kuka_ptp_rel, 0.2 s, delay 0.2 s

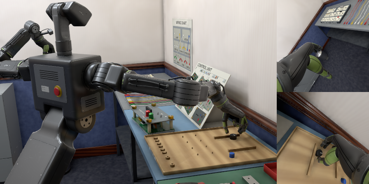R joints 54 79 -66 93 47 -68 75, 462 -559 44, -3 -1 -100, 61 -79 -1, 41, tips 15 19 124, 24 75 125, 7 75 125, -10 40 66, -21 39 59. L joints 108 104 -64 117 86 -99 29, 299 500 322, 0 0 -100, -94 -35 0, 96, tips 15 12 123, 21 -106 124, 4 -106 125, -13 -107 122, -28 -104 102. Torso joints 358. Base. Camera -821 -1066 579, 75 61 -25, 62 -78 -5

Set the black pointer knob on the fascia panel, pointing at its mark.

R: PTP_REL {A1 -0.52, A2 -0.26, A3 -0.22, A4 -0.35, A5 -0.40, A6 0.63, A7 0.44}
R: GRIP(41.0)
